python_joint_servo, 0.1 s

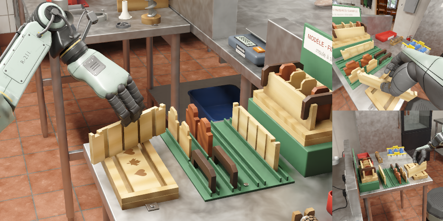R joints -50 19 95 -46 -106 109, 551 310 128, 39 16 -91, 38 -92 0, 30, tips 19 32 148, 27 81 150, 5 80 150, -16 81 145. Torso joints 765. Base. Camera 237 -780 694, 31 84 -45, 94 -35 0
arm.servo_j([-0.875, 0.334, 1.662, -0.804, -1.856, 1.907])
arm.gripper.move(0.030)
arm.move_thumb(0.019, 0.032, 0.148)
arm.move_index(0.027, 0.081, 0.150)
arm.move_middle(0.005, 0.080, 0.150)
arm.move_ring(-0.016, 0.081, 0.145)
torso.move(0.765)
base.move(0.000, 0.000, 0.000)

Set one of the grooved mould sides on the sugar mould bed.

arm.servo_j([-0.875, 0.327, 1.644, -0.799, -1.839, 1.926])
arm.gripper.move(0.027)
arm.move_thumb(0.019, 0.034, 0.148)
arm.move_index(0.027, 0.077, 0.149)
arm.move_middle(0.005, 0.078, 0.150)
arm.move_ring(-0.016, 0.079, 0.145)
